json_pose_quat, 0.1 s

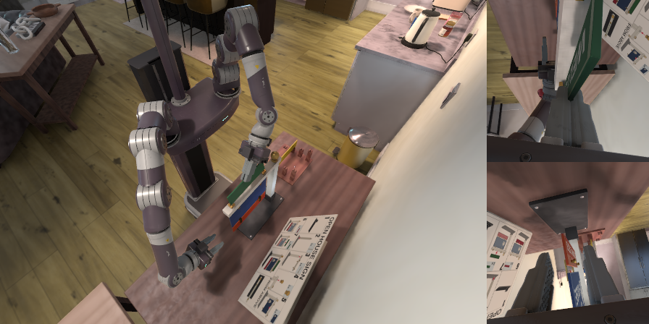R 435 -325 158, 3 83 -55, -100 4 2, 36. L 439 -132 419, 14 -64 -75, 98 -4 22, 4. Base. Camera 698 -434 1071, -39 43 -81, 77 64 -2
{"right": {"position": [0.435, -0.325, 0.158], "rotation": [0.336, -0.606, 0.640, 0.332], "gripper": 0.036}, "left": {"position": [0.439, -0.132, 0.419], "rotation": [0.307, 0.700, 0.621, -0.171], "gripper": 0.004}, "base": [0.000, 0.000, 0.000]}

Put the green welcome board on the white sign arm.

{"right": {"position": [0.436, -0.325, 0.158]}, "left": {"position": [0.438, -0.133, 0.418], "rotation": [0.296, 0.703, 0.619, -0.185], "gripper": 0.000}}
